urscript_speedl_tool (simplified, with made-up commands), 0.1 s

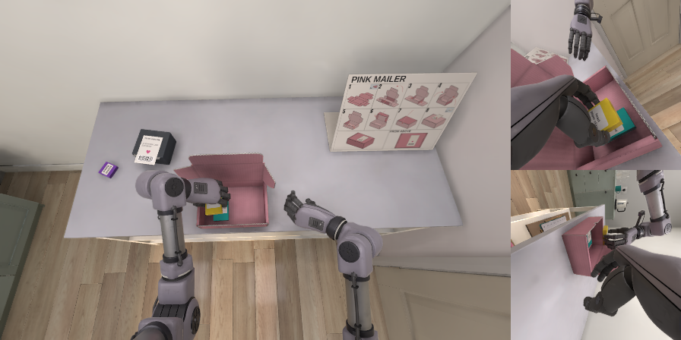R 144 704 161, -9 64 77, -100 -4 -8, 40, tips 15 19 124, 23 74 125, 5 74 125, -13 74 121, -34 75 109. L -136 721 162, 5 100 0, -99 5 -10, 49, tips 15 -12 125, 23 -76 125, 5 -77 125, -13 -76 122, -33 -71 109. Base. Camera 1605, 0 93 36, 100 0 0

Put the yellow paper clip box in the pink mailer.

right: speedl(in_tool([0.000, 0.000, 0.000, 0.00, 0.00, 0.00]), a=5)
right: rq_move(151)
right: set_thumb([0.000, 0.000, 0.000])
right: set_index([0.000, 0.000, 0.000])
right: set_middle([0.000, 0.000, 0.000])
right: set_ring([0.000, 0.000, 0.000])
right: set_little([0.000, 0.000, 0.000])
left: speedl(in_tool([-0.005, -0.013, 0.006, 0.01, 0.00, 0.07]), a=5)
left: rq_move(164)
left: set_thumb([0.000, 0.000, 0.000])
left: set_index([0.000, 0.000, 0.000])
left: set_middle([0.000, 0.000, 0.000])
left: set_ring([0.000, 0.000, 0.000])
left: set_little([0.000, 0.000, 0.000])
set_base([0.000, 0.000, 0.00])
